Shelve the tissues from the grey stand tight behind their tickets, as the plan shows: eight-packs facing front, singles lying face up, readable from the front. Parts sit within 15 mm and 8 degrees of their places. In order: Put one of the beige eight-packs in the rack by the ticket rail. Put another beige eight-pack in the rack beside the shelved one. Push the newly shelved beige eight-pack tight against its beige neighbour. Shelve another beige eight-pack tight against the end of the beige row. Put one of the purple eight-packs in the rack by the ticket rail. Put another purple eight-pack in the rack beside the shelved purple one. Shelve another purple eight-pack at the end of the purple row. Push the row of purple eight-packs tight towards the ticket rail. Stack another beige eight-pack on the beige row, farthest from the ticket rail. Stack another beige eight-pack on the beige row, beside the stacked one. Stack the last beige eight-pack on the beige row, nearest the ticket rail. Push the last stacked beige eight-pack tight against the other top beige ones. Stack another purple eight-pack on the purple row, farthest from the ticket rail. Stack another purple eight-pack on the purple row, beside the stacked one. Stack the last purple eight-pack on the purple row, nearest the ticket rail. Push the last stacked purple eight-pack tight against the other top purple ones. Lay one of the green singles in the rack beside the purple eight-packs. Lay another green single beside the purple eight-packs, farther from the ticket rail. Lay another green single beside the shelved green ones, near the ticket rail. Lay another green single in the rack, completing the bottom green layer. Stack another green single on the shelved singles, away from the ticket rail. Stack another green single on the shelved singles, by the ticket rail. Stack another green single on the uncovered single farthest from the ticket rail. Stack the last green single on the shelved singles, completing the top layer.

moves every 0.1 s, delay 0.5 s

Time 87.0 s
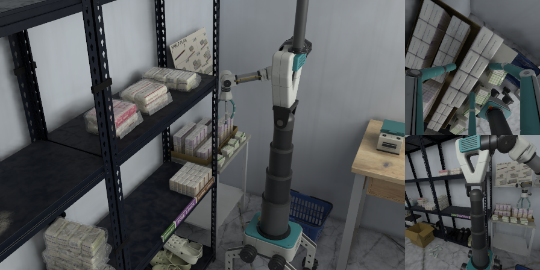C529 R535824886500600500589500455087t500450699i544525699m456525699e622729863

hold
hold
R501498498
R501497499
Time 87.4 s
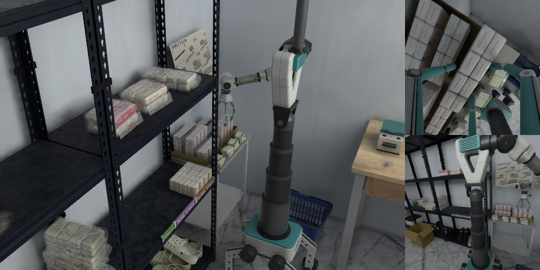C529 R535827886500600501589500454087t500450699i544525699m456525699e621730862

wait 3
Rt500512500i489494500m511494500
Rt500514500
hold
Rt500511500i494495500m507495500
Rt500516500i492492500m510493500
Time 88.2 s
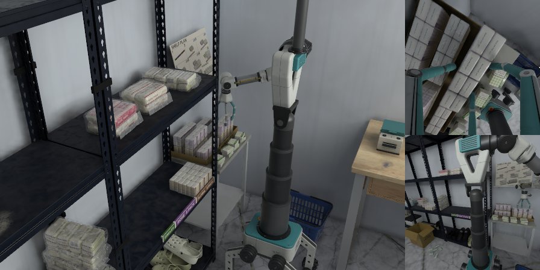C529 R535827886500600501589500455087t500450699i544525699m456525699e621730862

Rt500520499i490490500m512490500
Rt500523497i488487499m513487499
R501500498t500524495i486483497m514483497
Rt500523495i487481496m513481496
hold
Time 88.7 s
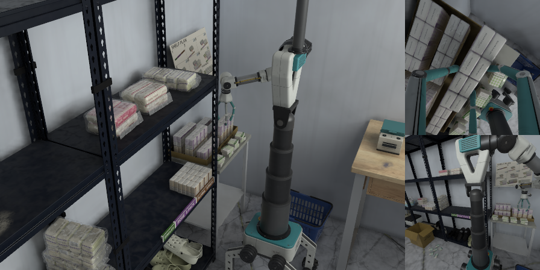C529 R535826886500600501589500455069t500459700i535522700m465522700e621730862

hold
R500491499
R500484499
R499483499
R500487499
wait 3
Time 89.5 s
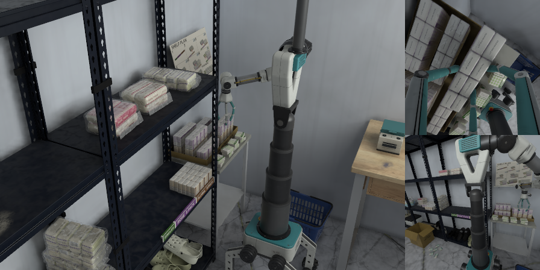C529 R535826886500600501589500454067t500460701i534521701m467521701e621730862

hold
R516497491
R532498483e533494502
R551498473e552487503
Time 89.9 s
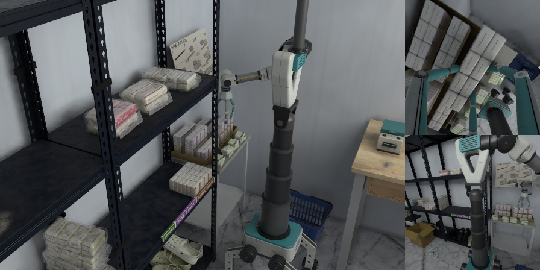C529 R535822886500600501589500455067t500460701i534521701m467521701e622728863

R564498466
R571498462
R574498459499500500500
R573497457
R571497453
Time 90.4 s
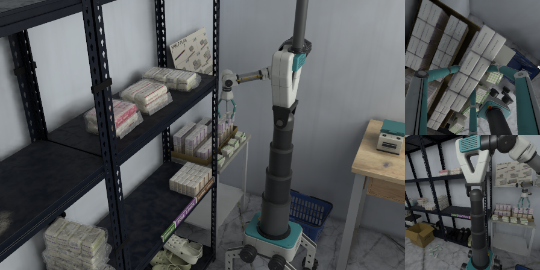C529 R538822885500600501589500454067t500460701i534521701m467521701e626727864

R560497447
R547498439
R526498430498501499500
R507499424e507525485
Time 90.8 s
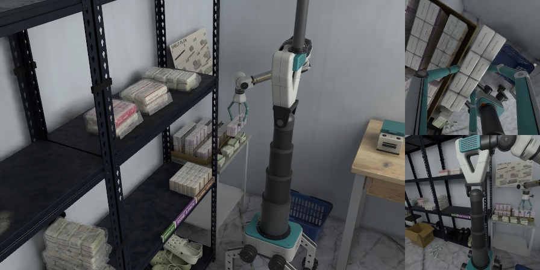C529 R559822874500600501589501454067t500460701i534521701m467521701e646719865

R487499422e497548476
R474499422
R466498423
R462498424
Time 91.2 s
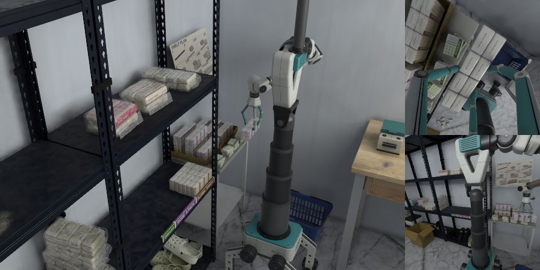C529 R578822859500600501589501454067t500460701i534521701m467521701e659706866

R461498424
R461498426e462559457
R466498435
R473498448500501501500
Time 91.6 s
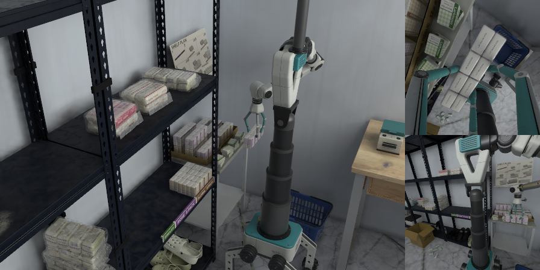C529 R578822835500600499589499454067t500460701i534521701m467521701e659718860

R483498466
hold
hold
hold
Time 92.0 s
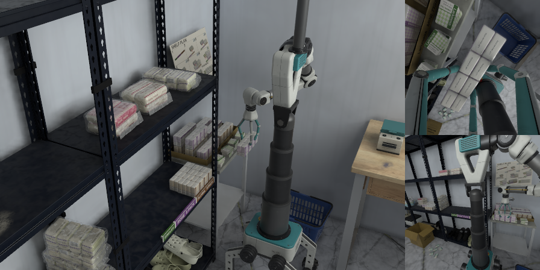C529 R567822815501600499589499453067t500460701i534521701m467521701e648739848

hold
hold
hold
hold
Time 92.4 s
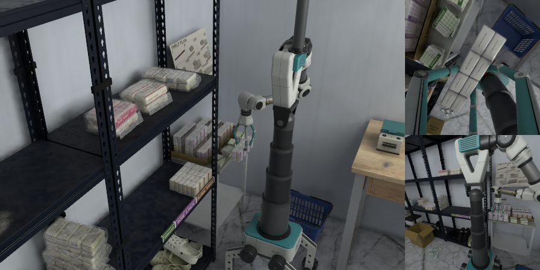C529 R559822799500600499588500453067t500460701i534521701m467521701e640749839

R501500499
hold
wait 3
B500502500
B500511500
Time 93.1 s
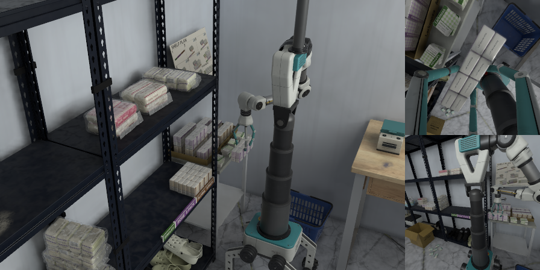C529 R558822799500600499588500453067t500460701i534521701m467521701e640749839

B500524500
B500538500
B500549500
B500557500
B500562500
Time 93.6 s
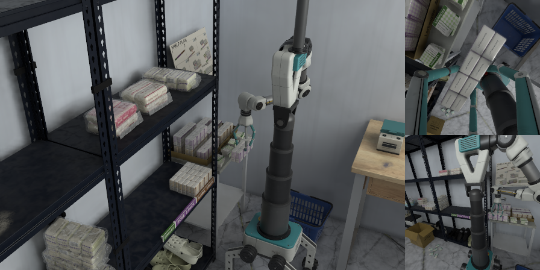C529 R559822799500600499588500453067t500460701i534521701m467521701e640749839

R500499499501500500500 B500564500
B500563500
B500559500
B500554500
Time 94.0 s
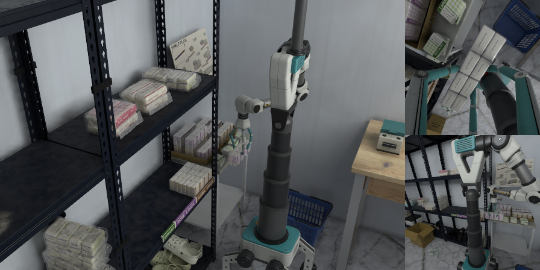C529 R552822787500600499588500453067t500460701i534521701m467521701e632750825

B500546500
B500535500
B500523500
B500510500
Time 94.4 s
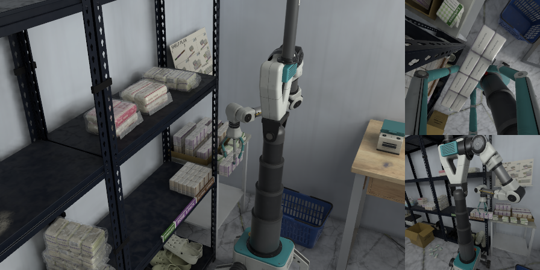C529 R538822761500600500588500453067t500460701i534521701m467521701e620750801

hold
R503499503
hold
hold
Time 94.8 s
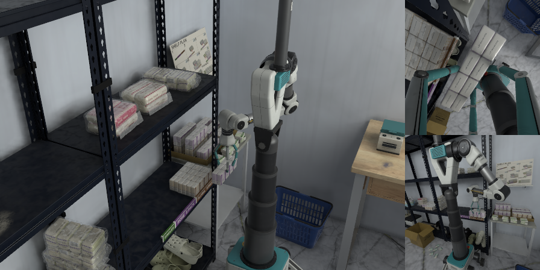C529 R530822745500600500588500453067t500460701i534521701m467521701e612748785

hold
R491498480 B500500500
R482499464
R473499446
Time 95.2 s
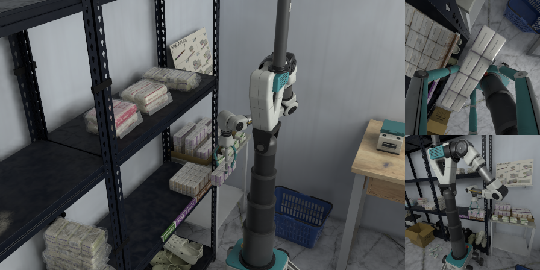C529 R528822743500600500588500453067t500460701i534521701m467521701e611748783

R466499434e455532453
R462499426e450531445
R460499423e447527441
R460499422e447521441
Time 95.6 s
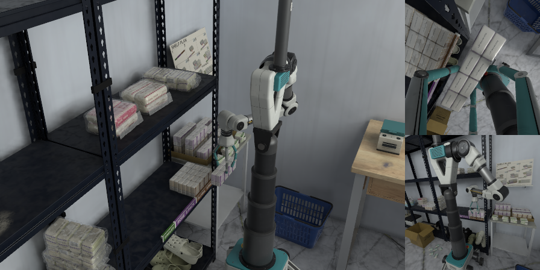C529 R528822742500600499588500453067t500460701i534521701m467521701e610749782

R459499423e447515441
R457501427500500500500
R453503435
R447510454
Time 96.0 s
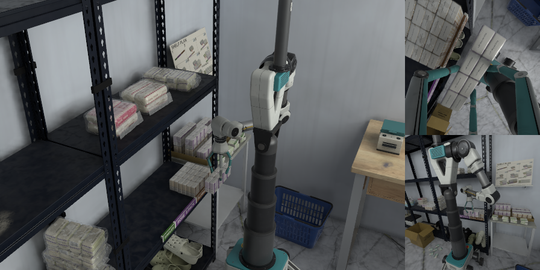C529 R519822724500600500588500453067t500460701i534521701m467521701e597759769

R440516474
R435523499
R433527516
R437529526e459485498
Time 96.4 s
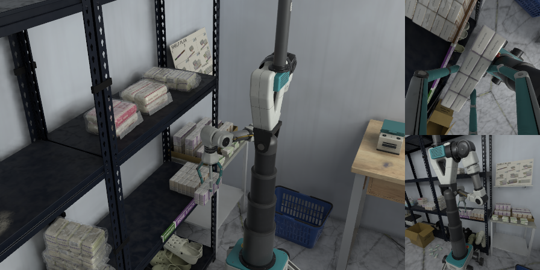C529 R505823701500600500588500453067t500460701i534521701m467521701e580765750

R445528527
R464526521
R481524514
R496523508
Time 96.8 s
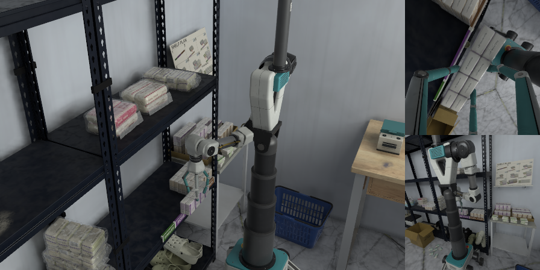C529 R488827690501600500588499453067t500460701i534521701m467521701e562763740

R502521505
R504515503
hold
R501503500
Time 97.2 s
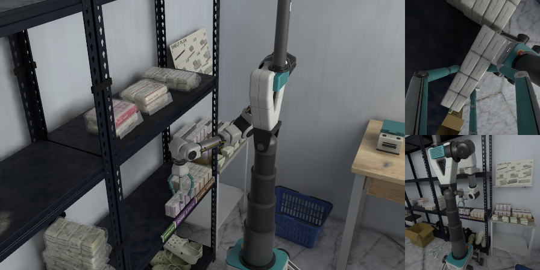C529 R470837698501600500588499453067t500460701i534521701m467521701e550758739

hold
hold
hold
Rt500485500i507504500m490506500
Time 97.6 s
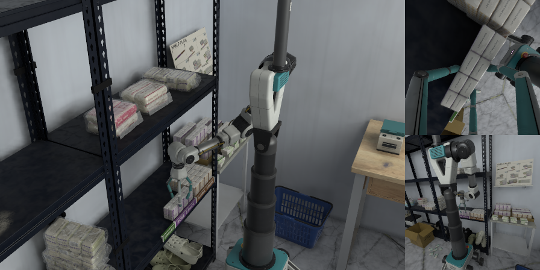C529 R469844701501600500588499453067t500460701i534521701m467521701e550758740

Rt500479499i510506500m485509499
Rt500478499i513508500m481512499
Rt500496499i504502499m495503499
Rt500509500i497498499m505495500
Rt500512500i495496499m509493500
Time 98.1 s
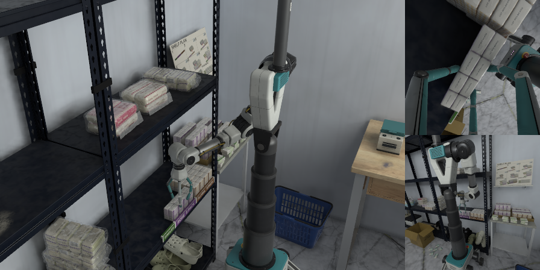C529 R469844701500600500588500453067t500460701i534521701m467522701e550758740

Rt500508500m506495500
hold
Rt500502500
hold
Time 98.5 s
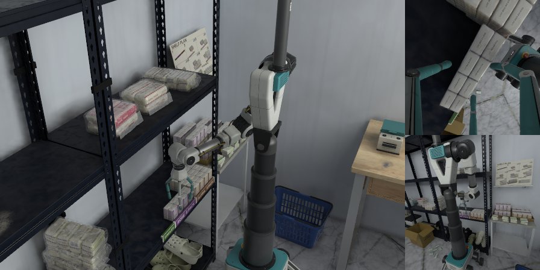C529 R469845701500600500588500453102t500439700i545527700m450531700e550758740

hold
R501485499t500497500i503502500m497502500
R502471498
R508465495
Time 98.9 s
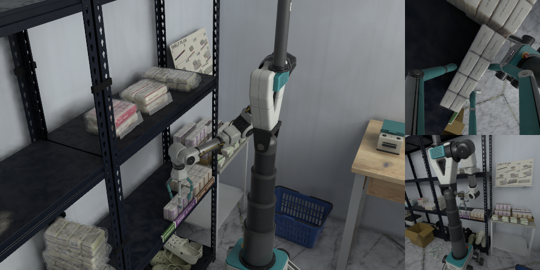C529 R469844701500600500588500453081t500453700i541524699m459524700e550758740

R518468491
R535474484
R552478481
R568480487e551516509
R576480498e560514516
R576483518e564510528
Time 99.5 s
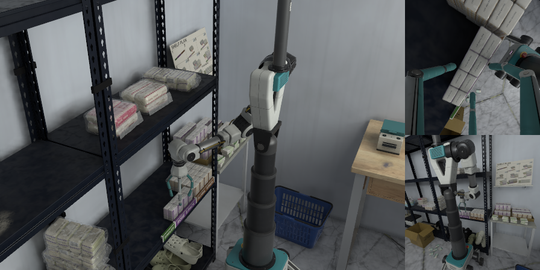C529 R469838700500600500588500453087t500450700i543525699m457525700e551758741

R571485535e564503539
R562489552501500499500e561495548
R554492563e558488554
R547495570501499499500e555481557
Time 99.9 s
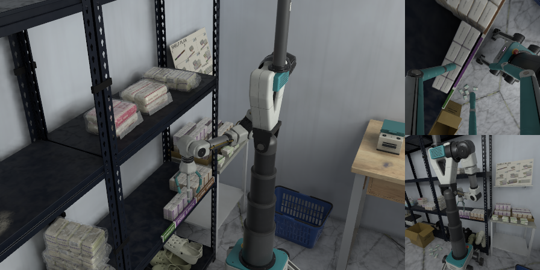C529 R480832696500600500588500453088t500450700i543525699m457526700e561762743

R543496573e554475558
R541496574e553469558
R540496575e552463557
R540496575e552457556
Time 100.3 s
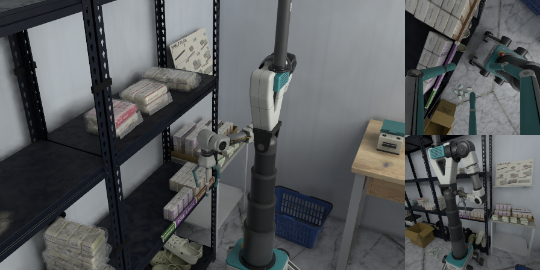C529 R505826704499600500588500453088t500450700i543526699m456526700e582764753

R540496575501499500500e551451555
R540496575e549444553
R540496576e546439550
R540496576e543433547
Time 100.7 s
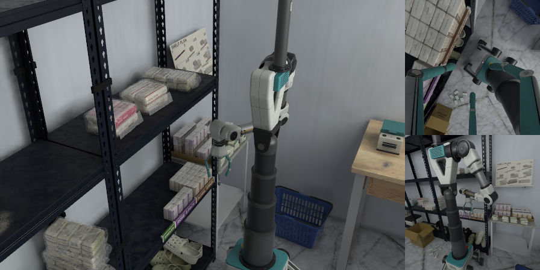C529 R518825724500600500588500453088t500450700i543526699m456526700e599757771

R540496576500499500500e538429544
R537496577
R533495578
R523494580
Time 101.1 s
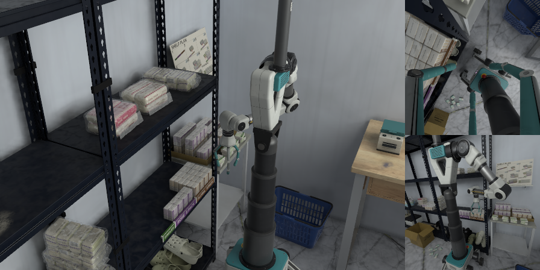C529 R533824750500600500589500454088t500450700i543526699m456526700e615744788

R511494581501500501500
R492493581502500503500
R474493576502500504500
R456492567502499504500
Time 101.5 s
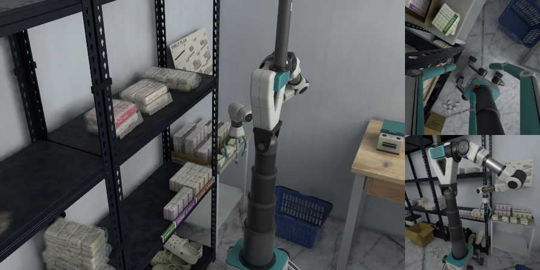C529 R545824774500600500589500455088t500450700i543526699m456526700e627723801

R443492558502499504500
R433492549503499504500
R428492543503500504500
R425493540503500504500
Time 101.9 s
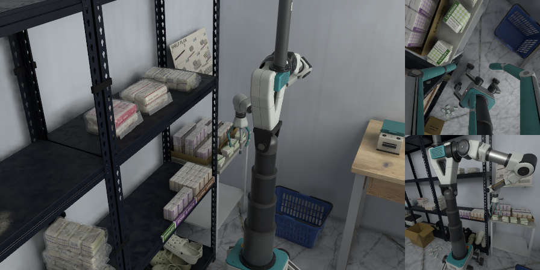C529 R550823799499600501589501455088t500450700i543526699m456526700e630705810

R424492539503500504500
R424493538503500504500
R427492536502500504500
R436493531502500503500
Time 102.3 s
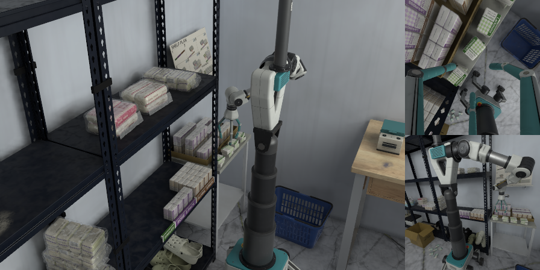C529 R535821820495600502589506456088t500450700i543526699m456526700e622711811

R448494525502500503500
R467495516
R483496508
hold
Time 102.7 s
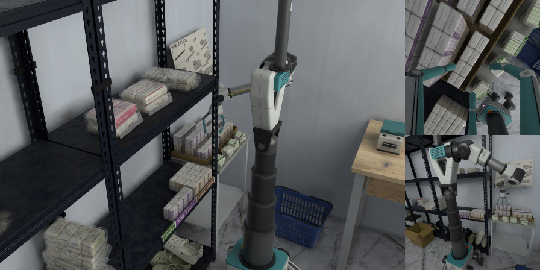C529 R514819832491600504589510456088t500450700i543526699m456526700e604722810

hold
hold
hold
hold
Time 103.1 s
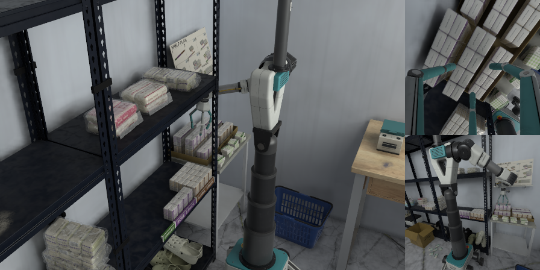C529 R493818843488599506589513456088t500450700i543526699m456526700e587726808

hold
hold
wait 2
R501509498e496507495
R501519498
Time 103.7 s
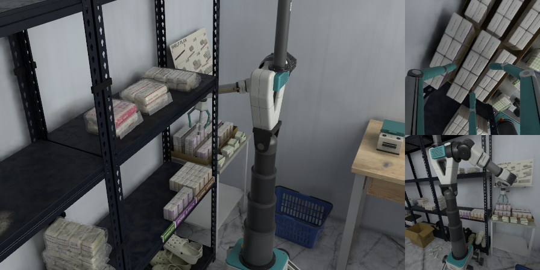C529 R492818844487599507589514456088t500450700i543526699m456526700e586727808

R501528498
R501529499
R501522499
hold
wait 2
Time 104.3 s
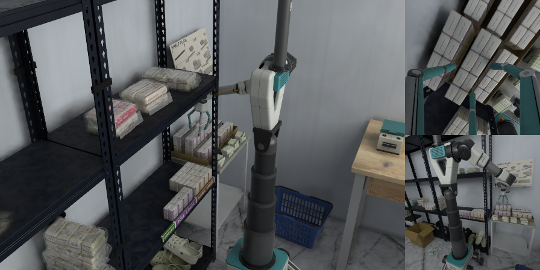C529 R492821843488599506589514456088t500450700i543526699m456526700e585728807

hold
hold
Rt500515500i489493500m511493500
hold
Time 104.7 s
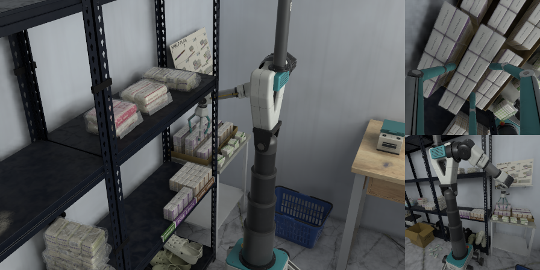C529 R492828844488599506589514456088t500450700i543526699m456526700e583731805

Rt500510499i492495500
Rt500512498i493494500m507494499
Rt500517497i490492499m510491498
Rt500521496i488489498m513488497
Rt500525495i486485497m515485496
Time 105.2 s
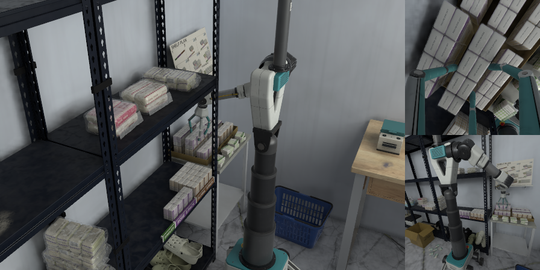C529 R492828844487599507589514456074t500458700i538522700m462522700e583731805

Rt500526495i485482496m517481496
Ri484480495m517478495
hold
hold
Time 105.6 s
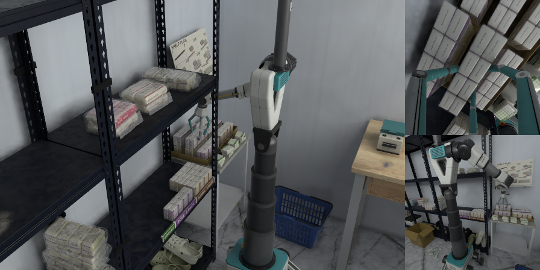C529 R492828844488599507589514456069t500460700i535523700m465523700e583731805

R501489498
R501482499
R501481499
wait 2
R500496499
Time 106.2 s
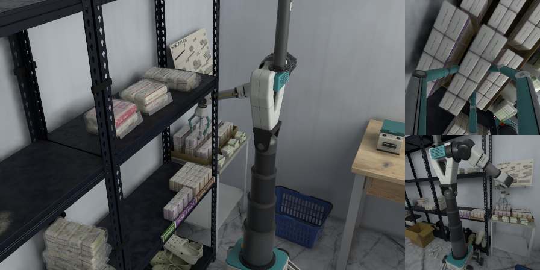C529 R492828844488599507589514456067t500460700i534522700m466522700e583731805

hold
hold
R516498490
R533498482
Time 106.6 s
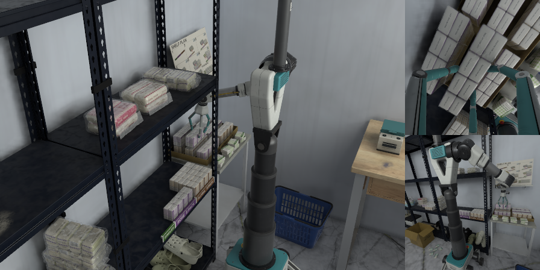C529 R492824844487599507589514456067t500460700i534522700m466522700e585729806

R554498472499500500500
R567497465499500500500
R574498461499500499500
R576498459
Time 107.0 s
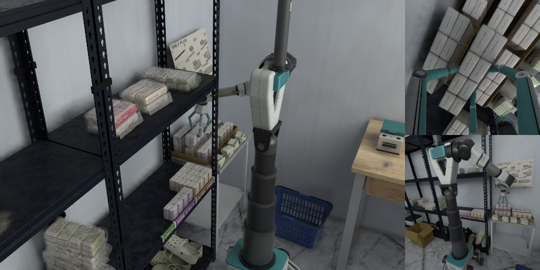C529 R492823844487599507589514456067t500460700i534522700m466522700e585729806

R576498458e564461505
R576497457499500499500
R574498453
R570498448498500498500
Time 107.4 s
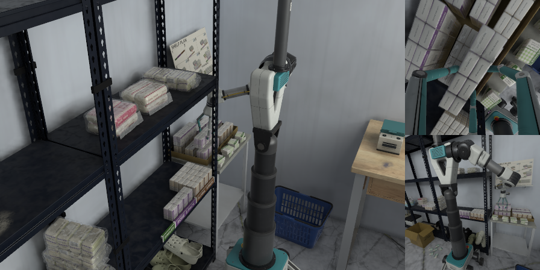C529 R508823836487599507589514456067t500460700i534522700m466522700e599726808

R559498438
R547498429
R528498421
R510498416
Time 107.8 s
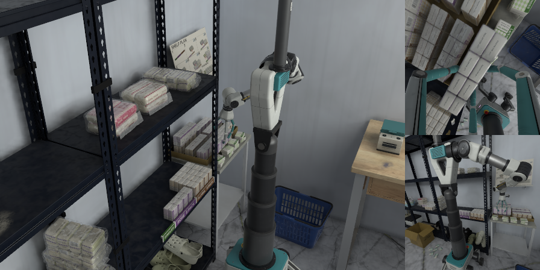C529 R532823823488599507589513456067t500460700i534522700m466522700e621715809

R490499415499501499500e504551474
R476498417e495567466
R467498419
R462498421
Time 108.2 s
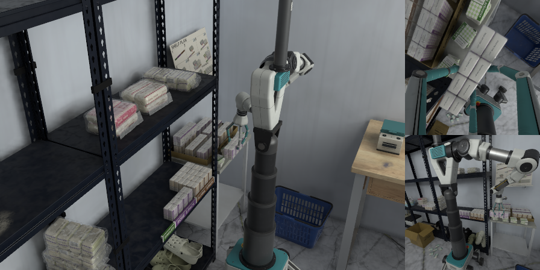C529 R549823804490599506589512456067t500460700i534522700m466522700e632702810

R460498421
R459498421
R459498421e460562448
R460498421500501501500e457557445
